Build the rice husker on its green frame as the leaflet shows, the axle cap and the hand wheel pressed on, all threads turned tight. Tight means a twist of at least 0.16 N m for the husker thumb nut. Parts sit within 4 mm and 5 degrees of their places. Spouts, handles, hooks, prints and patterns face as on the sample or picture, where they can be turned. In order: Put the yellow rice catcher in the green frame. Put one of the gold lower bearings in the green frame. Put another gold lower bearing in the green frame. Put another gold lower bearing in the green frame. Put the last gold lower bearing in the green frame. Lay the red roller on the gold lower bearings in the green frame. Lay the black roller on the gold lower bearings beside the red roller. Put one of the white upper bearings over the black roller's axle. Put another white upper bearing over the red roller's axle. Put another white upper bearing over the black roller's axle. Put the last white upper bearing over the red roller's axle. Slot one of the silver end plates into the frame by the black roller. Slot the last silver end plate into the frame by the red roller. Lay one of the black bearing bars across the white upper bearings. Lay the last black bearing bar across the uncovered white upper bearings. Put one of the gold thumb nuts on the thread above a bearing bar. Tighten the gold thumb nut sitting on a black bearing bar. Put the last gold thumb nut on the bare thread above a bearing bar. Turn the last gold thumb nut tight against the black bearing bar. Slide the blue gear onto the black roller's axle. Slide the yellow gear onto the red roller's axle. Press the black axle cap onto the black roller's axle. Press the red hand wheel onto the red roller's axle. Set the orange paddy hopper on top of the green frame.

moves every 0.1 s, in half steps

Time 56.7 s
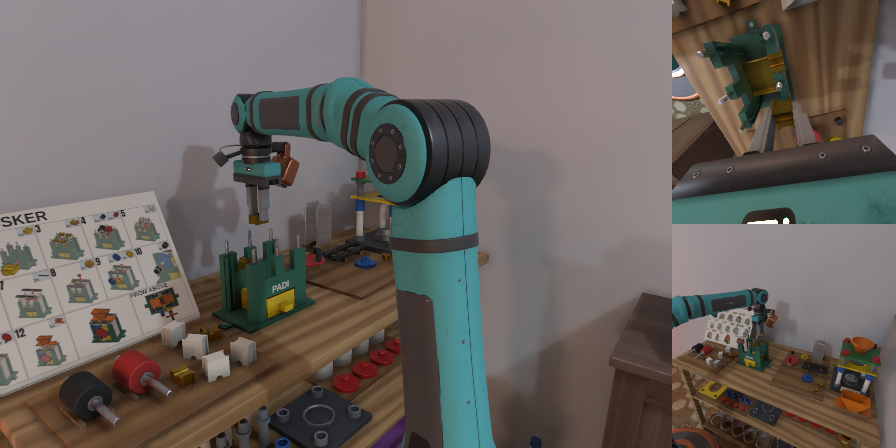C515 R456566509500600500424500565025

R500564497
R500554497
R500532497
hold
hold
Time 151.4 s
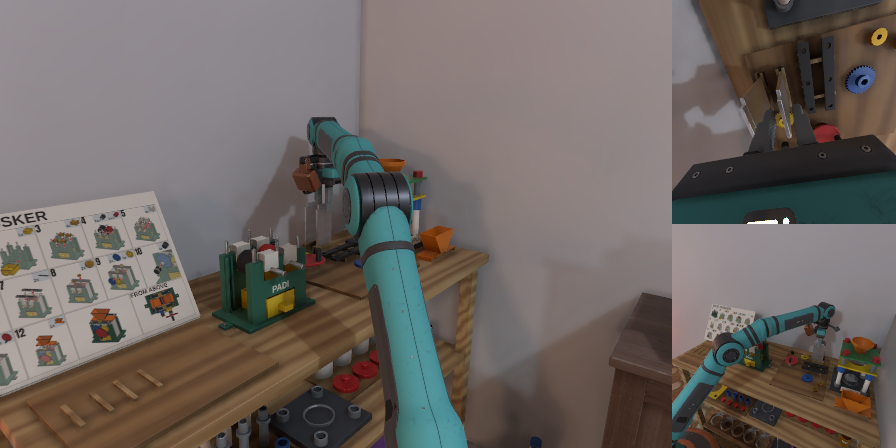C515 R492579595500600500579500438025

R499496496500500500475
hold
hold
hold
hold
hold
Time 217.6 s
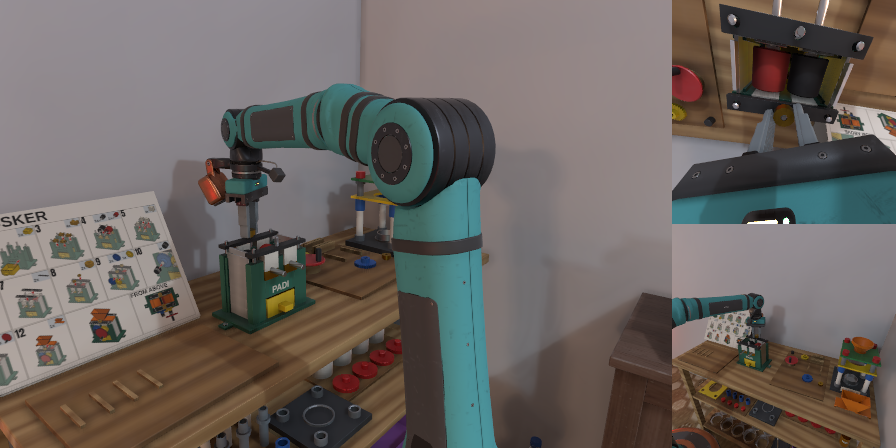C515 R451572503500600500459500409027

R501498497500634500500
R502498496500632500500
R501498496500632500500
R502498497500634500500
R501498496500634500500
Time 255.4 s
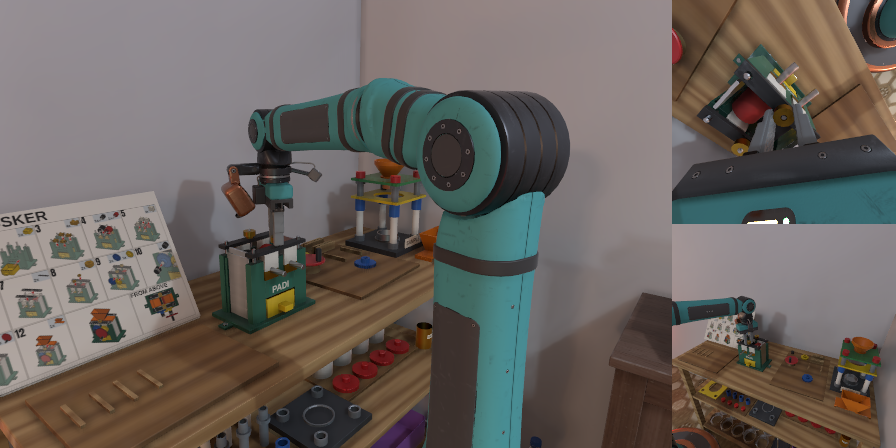C515 R468572488500600500525500403026

R501498498500632500500
R500498498500634500500
R502498498500634500500
R501498497500634500500
R501498497500634500500
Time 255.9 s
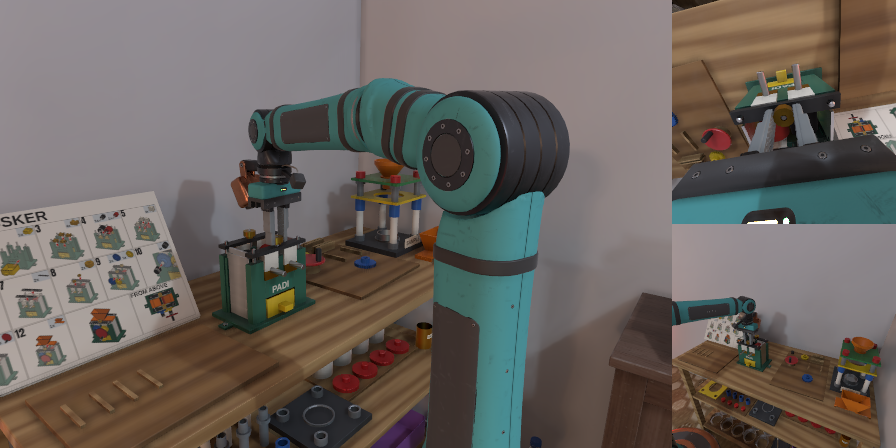C515 R468572488500600500430500428025

R500498497501634499500
R499498497501634498500
R501498496500632500500
R501498496500632500500
R500498496500634500500
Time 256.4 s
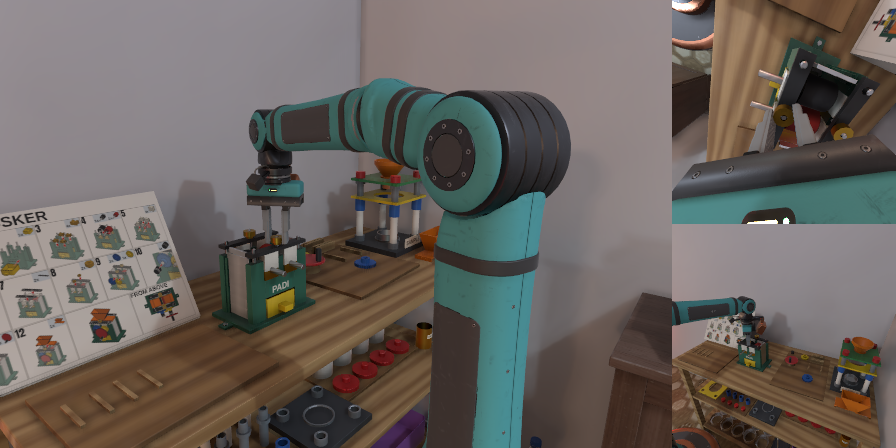C515 R469572488500600500403500522025

R499498496500634500500
R500498496500634500500
R500498497500634500500
R500498497500634500500
R499498497500634500500
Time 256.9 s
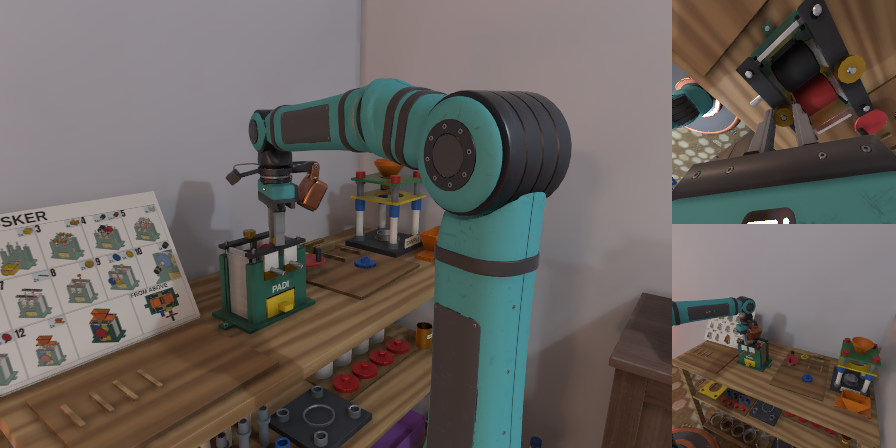C515 R469572488500600500469500595025

R499498497500634500500
R498498498500634500500
R500498498500620500500
R499498498500598500500
R499498498500566500500
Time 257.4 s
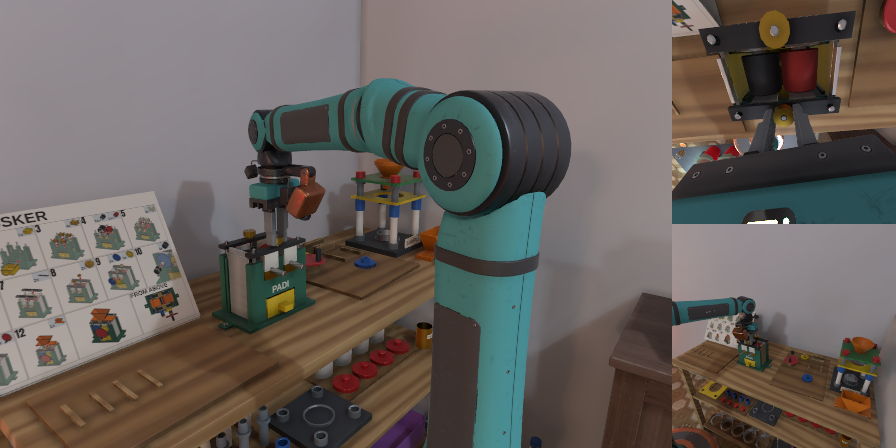C515 R469572488500600500560500580025

R499498498500536500500
hold
hold
hold
R499498499500498500510
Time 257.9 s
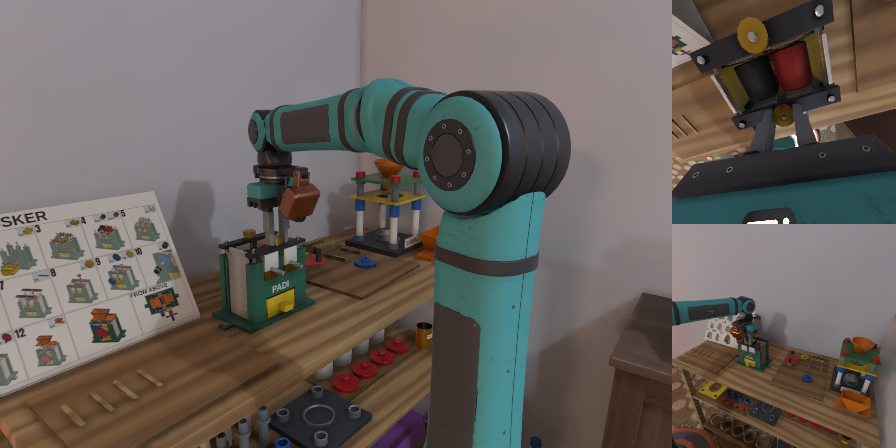C515 R469572488500600500572500570025

R499498499500498500509
hold
hold
R503496497500496500500
R503496497500478500500
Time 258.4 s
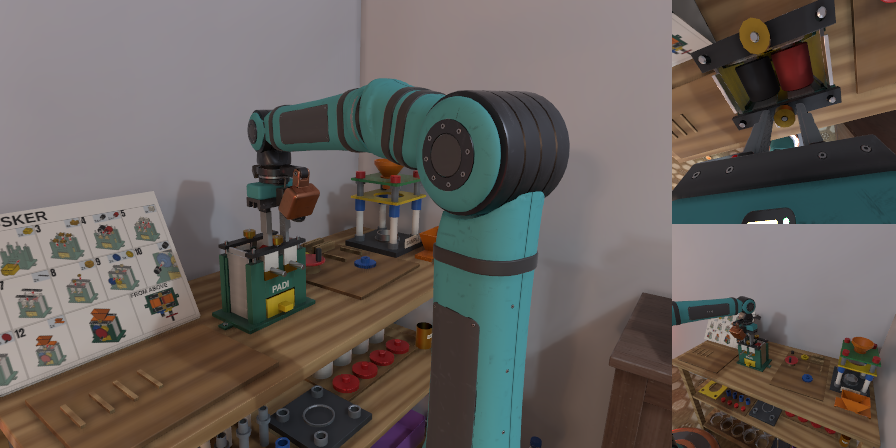C515 R468572488500600500571500571034

R501496499500452500500
R500498497500416500500
R500498497500388500500
R501498497500372500500
R501498497500368500500
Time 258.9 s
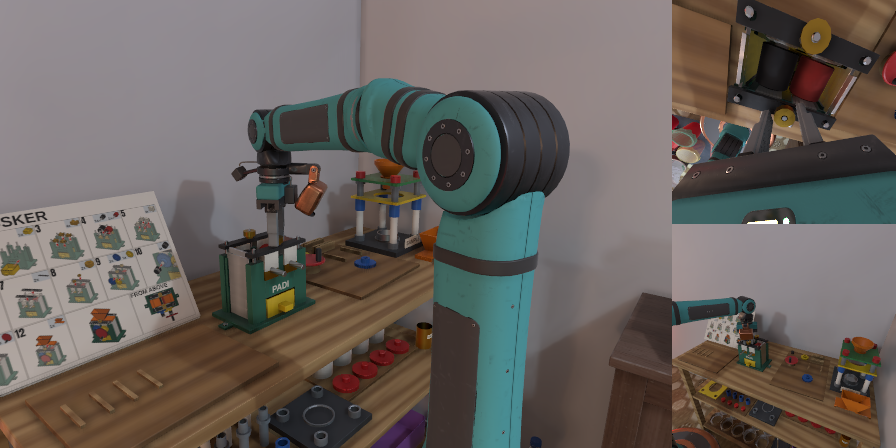C515 R468572488500600500506500600034

R502498498500366500500
R500498498500366500500
R500498498500366502500
R501498498500366500500
R501498498502366501500
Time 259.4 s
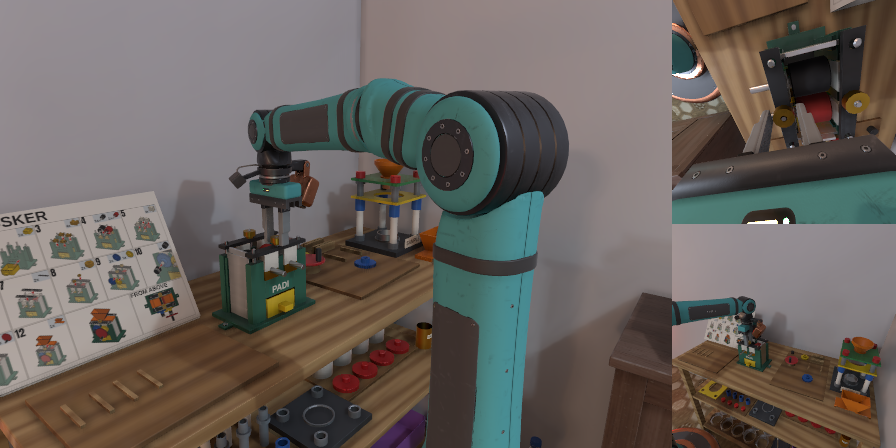C515 R468572488500600500417501556034

R502496499501366502500
R501496497501368502500
R501498498500368500500
R500498498500366500500
R500498498500366500500
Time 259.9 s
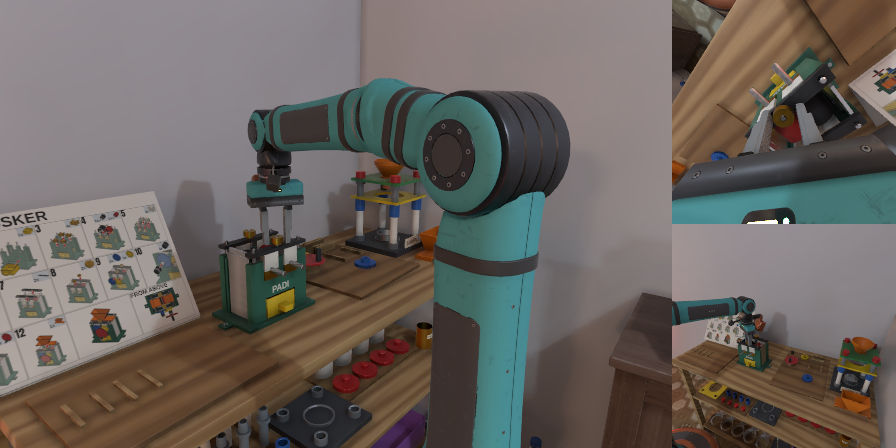C515 R468572488500600500409500458034

R501498498500366500500
R501498498500366500500
R501498499500366500500
R502498499498366501500
R501498497498368501500
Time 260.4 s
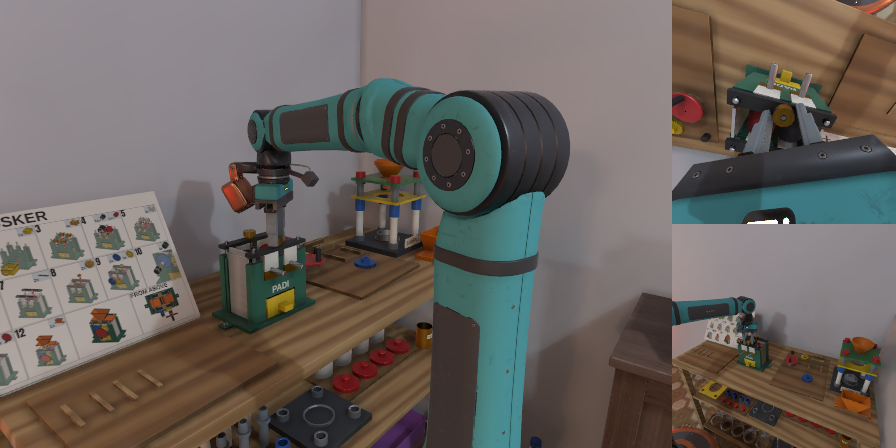C515 R468572488500600500489500401034

R502498498500368500500
R500498498500366500500
R500496498500366500500
R501496498500366500500
R501498498500366500500
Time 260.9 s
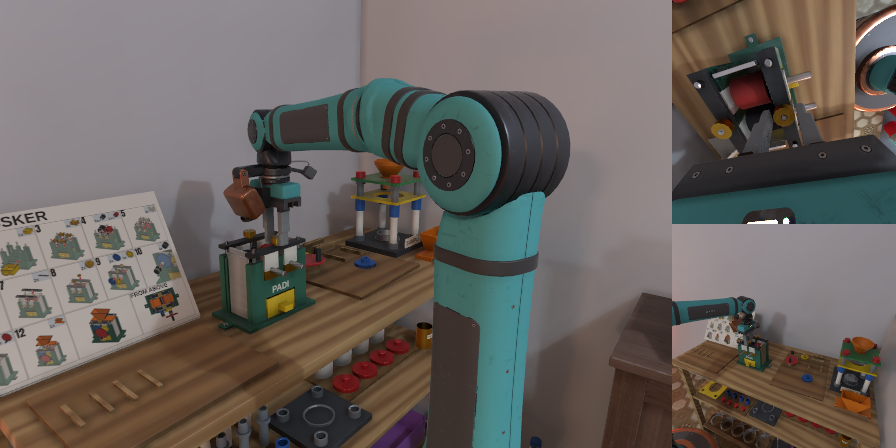C515 R468572488500600500579500439034

R501498499500366500500
R502498499500370500500
R501498497500390500500
R500498498500416500500
R500498498500450500500
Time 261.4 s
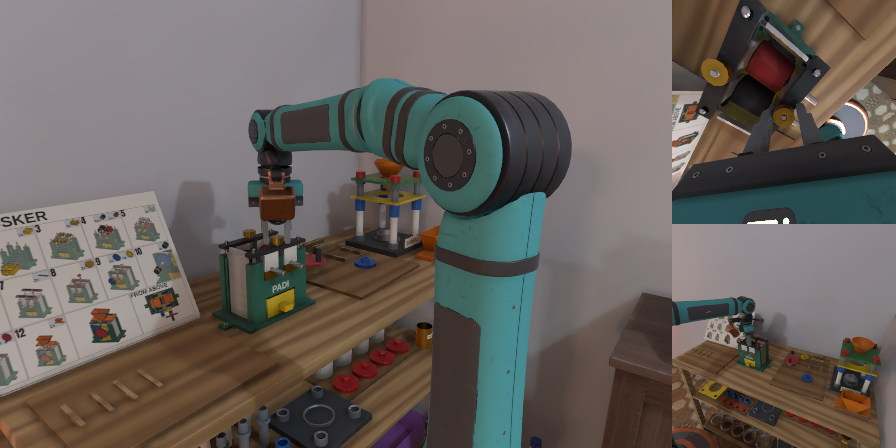C515 R468572488500600500598500520034

hold
hold
R501498498500500500466
hold
R501498498
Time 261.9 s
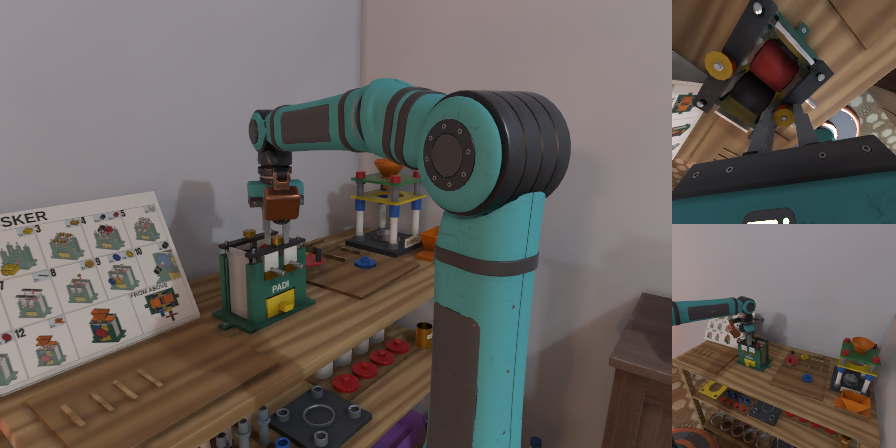C515 R469572488500600500597500525027

hold
R501498498500504500500
R501498498500524500500
R500498498500550500500
R500498498500584500500
R500498498500610500500
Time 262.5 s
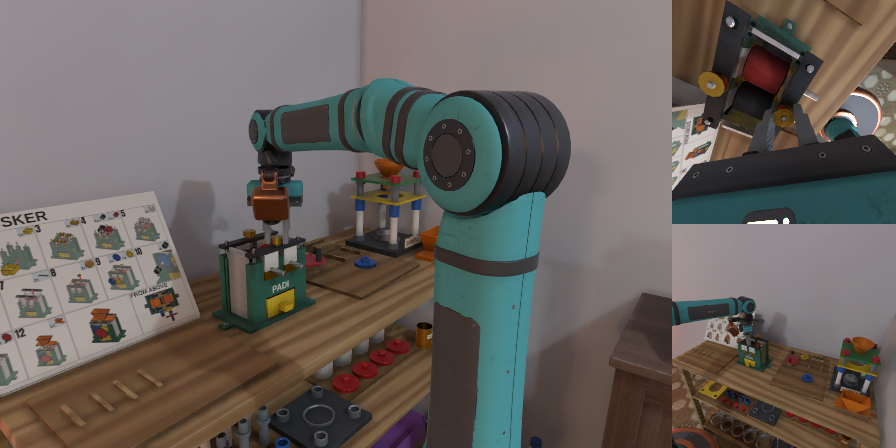C515 R469572488500600500600500491027

R500498498500628500500
R500498498500632500500
R501498497500634500500
R501498497500634500500
R500498497500634500500
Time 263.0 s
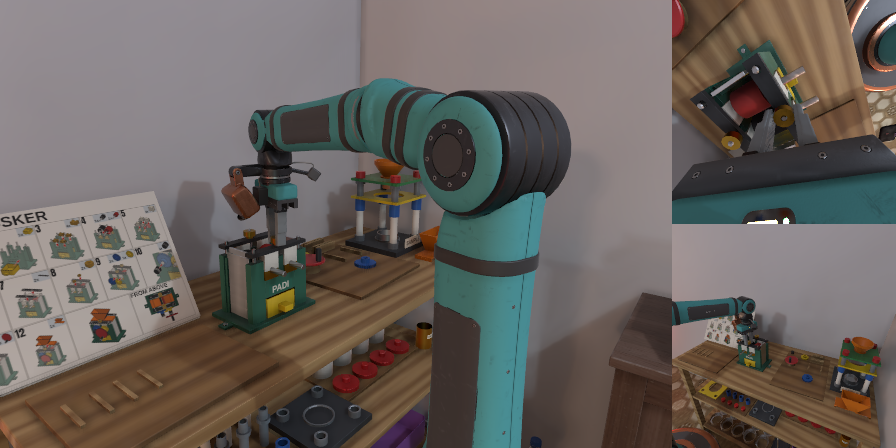C515 R469572488500600500545500411027

R499498497500634500500
R499498497500634500500
R500498498500634500500
R500498498500632500500
R499498498500632500500
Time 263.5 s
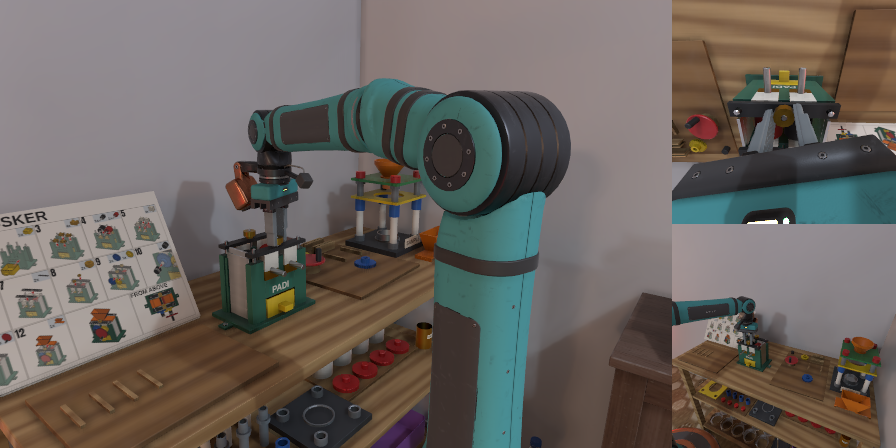C515 R469572488500600500447500415027

R499498498500634500500
R500498497500634500500
R500498497500634500500
R499498497500634500500
R501498498500634500500
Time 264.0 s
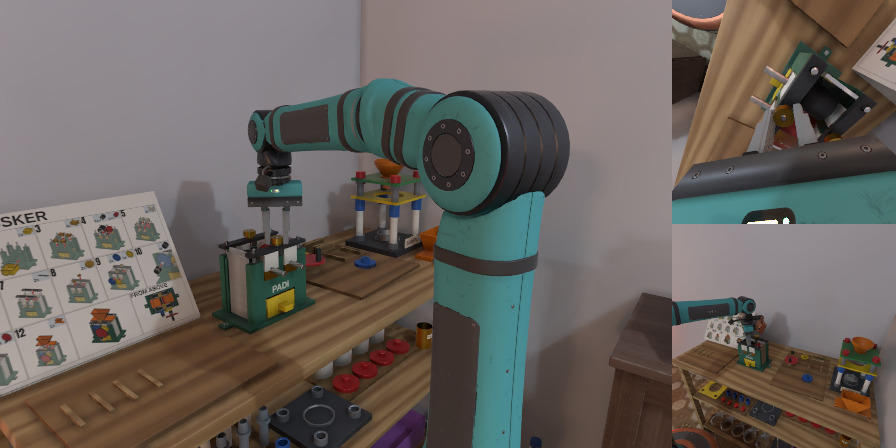C515 R469572488500600500400500502027

R500498498500634500500
R500498498500634500500
R499498498500634500500
R501498497500634500500
R500498497500632500500
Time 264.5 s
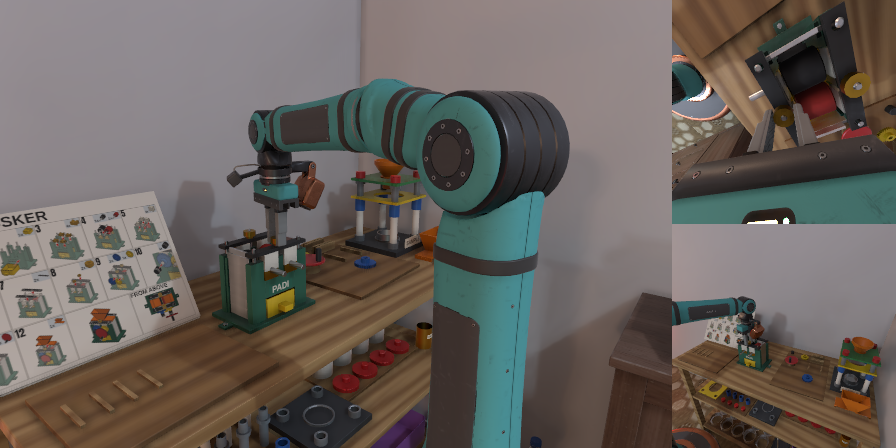C515 R469573488500600500450500587027

R500498497500632500500
R501498498500634500500
R500498498500634500500
R500498498500630500500
R500498498500610500500
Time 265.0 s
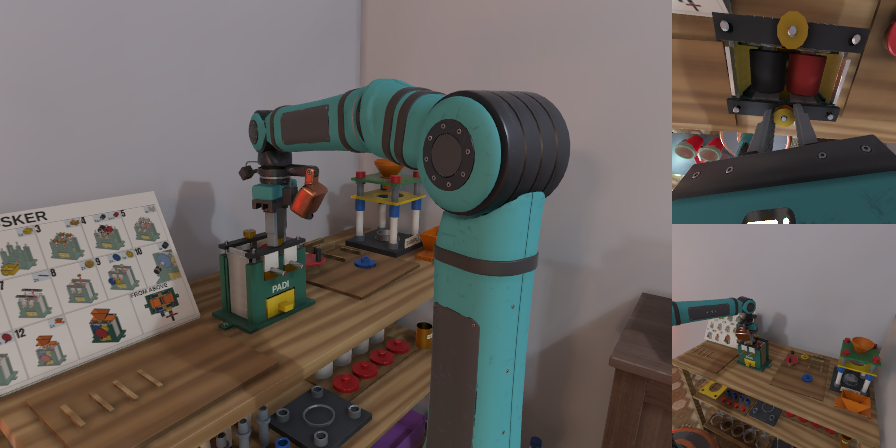C515 R468573488500600500547500588027

R501498497500586500500
R501498497502550499500
hold
hold
R500498497500500500500
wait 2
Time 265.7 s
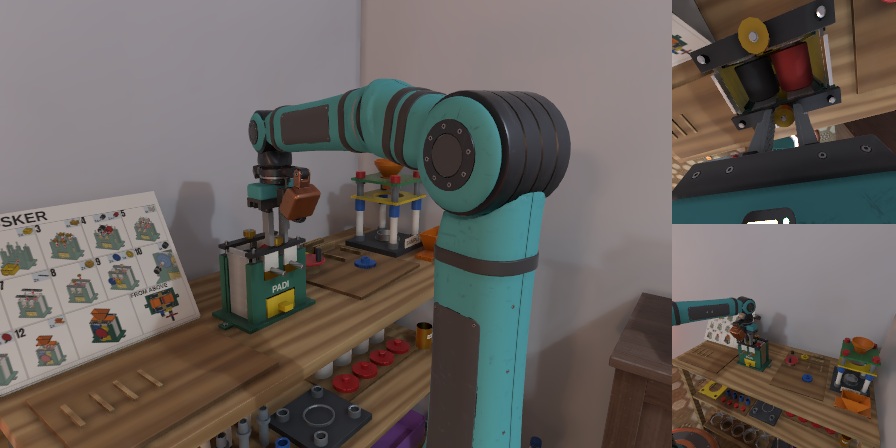C515 R468573488500600500571500570027

R500498497500500500510
R500498497500500500507
hold
hold
R501496499500496500500
R501496499500478500500
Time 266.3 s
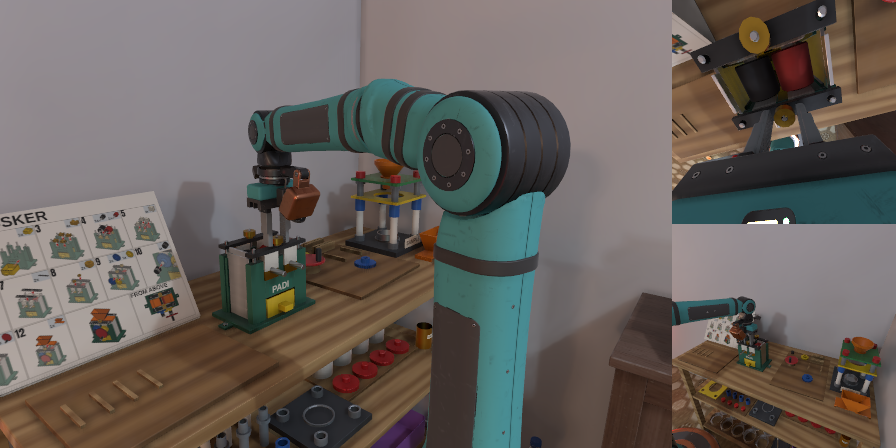C515 R468573488500600500571500571034

R501498499500452500500
R500498497500416500500
R500498497500388500500
R501498497500372500500
R501498497500368500500
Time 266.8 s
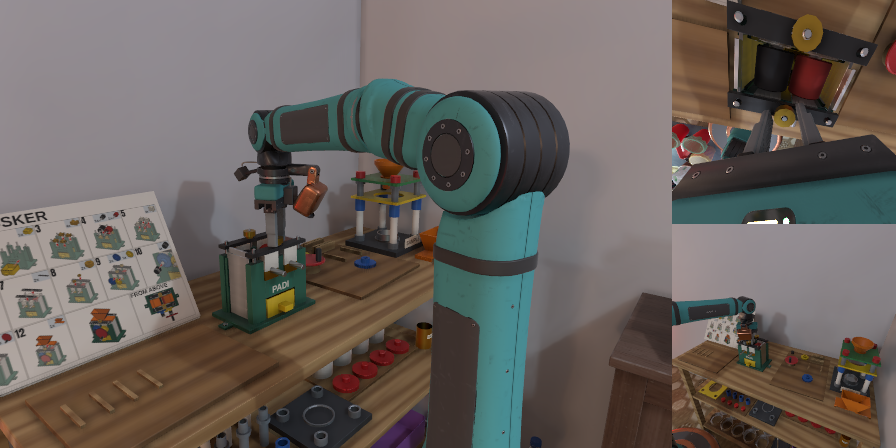C515 R468573488500600500515500599034

R502498498500366500500
R500496498502366500500
R501498498502366501500
R501498498502366501500
R501498498500366500500
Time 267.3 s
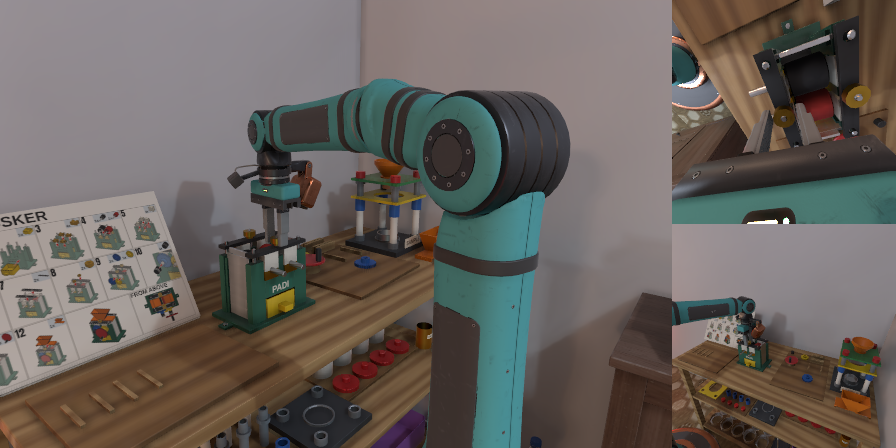C515 R468573488500600500423500564034

R502498499500366500500
R501498497500368500500
R501498498500368500500
R502496498500366500500
R500496498500366500500
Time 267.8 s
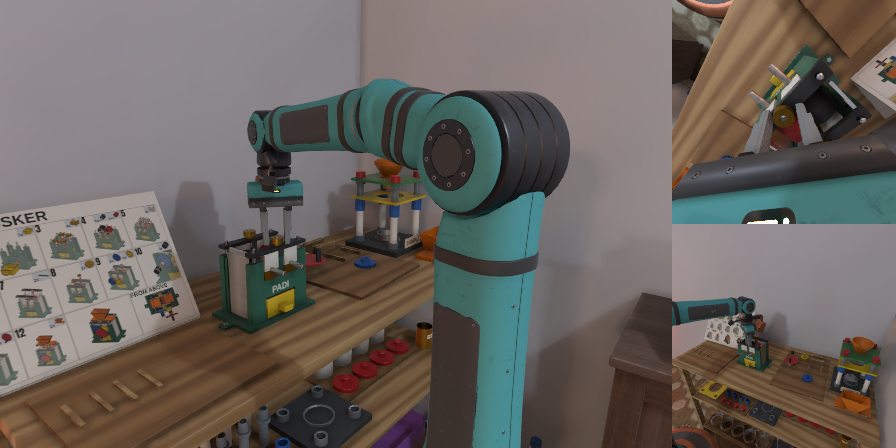C515 R468573488501600500405501468034

R501498498499366502500
R501498498499366502500
R501498499499366501500
R502498499500366500500
R501498497500368500500
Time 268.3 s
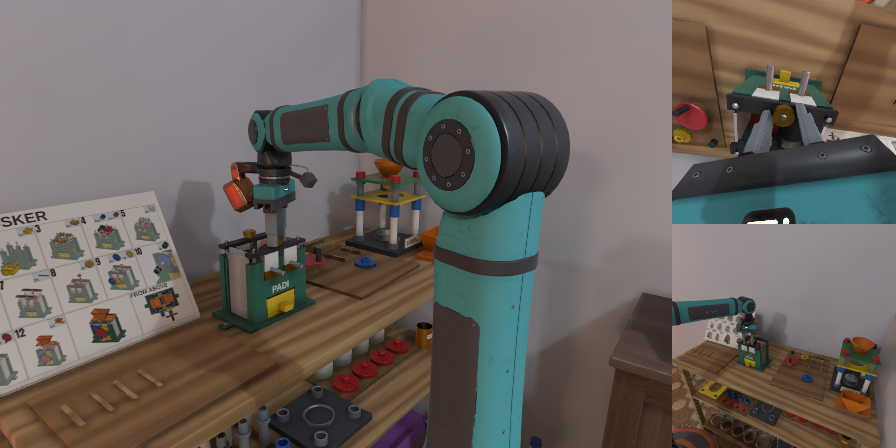C515 R468573488500600500479500402034

R502498498500368500500
R500496498500366500500
R500498498500366500500
R501498498500366500500
R501498498500366500500
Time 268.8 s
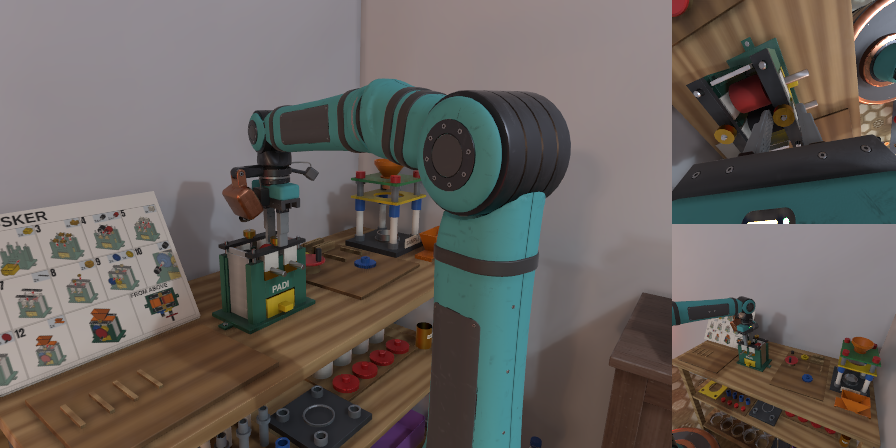C515 R468573488500600500573500432034

R501498499500366500500
R501498497500370500500
R499498498500390500500
R500496498500416500500
R500498498500450500500
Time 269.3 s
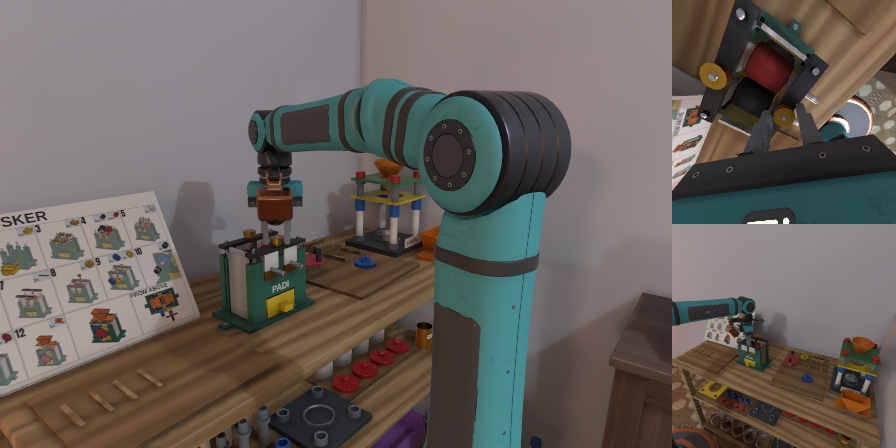C515 R468573488500600500599500516034

hold
hold
R501496498500500500466
hold
hold
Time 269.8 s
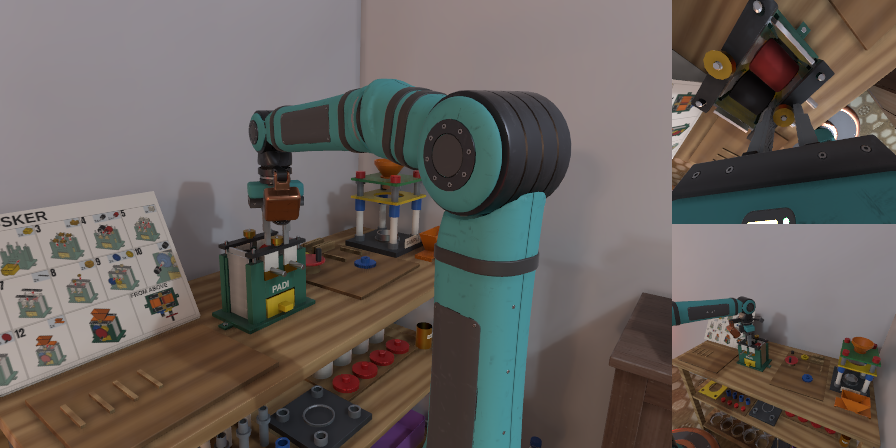C515 R469573488500600500597500526027

hold
R501496498500504500500
R501496498500524500500
R501496498500550500500
R500496498500584500500
R500498498500610500500
